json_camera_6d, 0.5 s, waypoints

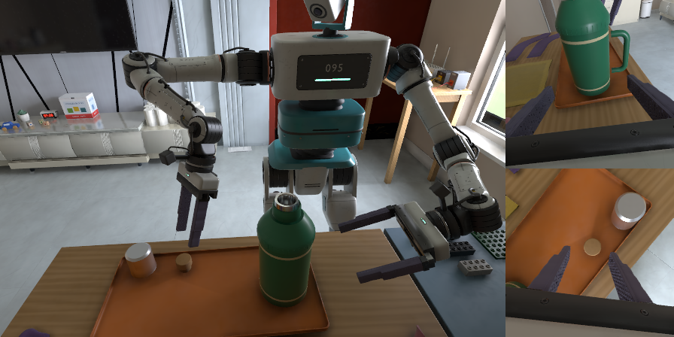R -160 160 692, -21 95 23, -57 -31 76, 68. L 221 178 620, -92 34 20, -1 -53 85, 128. Base. Camera 608, -3 -85 -53
{"right": {"position": [-0.160, 0.160, 0.692], "rotation": [-0.796, -0.029, -0.604, -0.568, -0.307, 0.764], "gripper": 0.068}, "left": {"position": [0.221, 0.178, 0.620], "rotation": [-0.397, -0.777, -0.488, -0.009, -0.528, 0.849], "gripper": 0.128}, "base": [0.000, 0.000, 0.000]}

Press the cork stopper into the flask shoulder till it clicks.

{"right": {"position": [-0.165, 0.182, 0.708], "rotation": [-0.554, 0.045, -0.831, -0.801, -0.300, 0.518], "gripper": 0.068}, "left": {"position": [0.221, 0.178, 0.620], "rotation": [-0.393, -0.777, -0.492, -0.007, -0.533, 0.846], "gripper": 0.128}, "base": [0.000, 0.000, 0.000]}
